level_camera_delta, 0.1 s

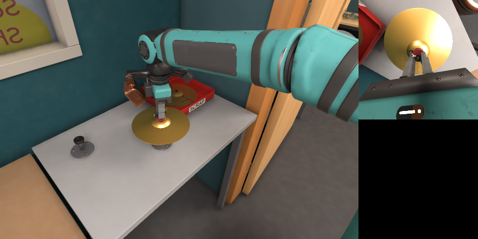R -53 446 569, 0 100 0, 27 0 -96, 17. Camera 587, 1 64 77, 100 -2 0

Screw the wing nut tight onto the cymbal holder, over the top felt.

R500500500500565500483
